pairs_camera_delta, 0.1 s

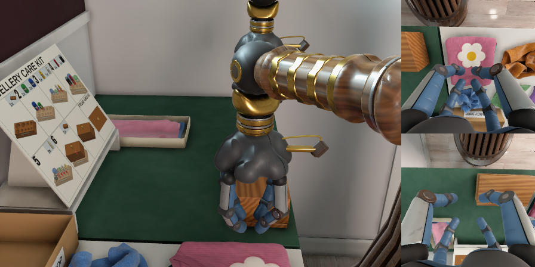R 152 -95 1182, 0 90 44, -74 29 -60, 75, tips 0 -47 179, 47 0 179, 0 47 178, -48 0 179. L 90 152 797, 1 90 45, 67 32 -67, 27, tips 0 24 179, 24 0 179, 0 -23 179, -23 -1 179. Base. Camera 652, -1 -90 -44

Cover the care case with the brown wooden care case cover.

R: position x=+1 y=-16 z=+26 rotation rx=+0.3 ry=+0.1 rz=+0.0 grip=+1 thumb thumb_x=+0 thumb_y=-1 thumb_z=+0 index index_x=+0 index_y=+0 index_z=+0 middle middle_x=+0 middle_y=+0 middle_z=+0 ring ring_x=+0 ring_y=+0 ring_z=+0 | L: position x=+0 y=+0 z=+0 rotation rx=-0.1 ry=+0.0 rz=+0.0 grip=+1 thumb thumb_x=+0 thumb_y=-1 thumb_z=+0 index index_x=+0 index_y=+0 index_z=+0 middle middle_x=+0 middle_y=-1 middle_z=+0 ring ring_x=+0 ring_y=+0 ring_z=+0 | base forward=+0 left=+0 turn_left=+0.0
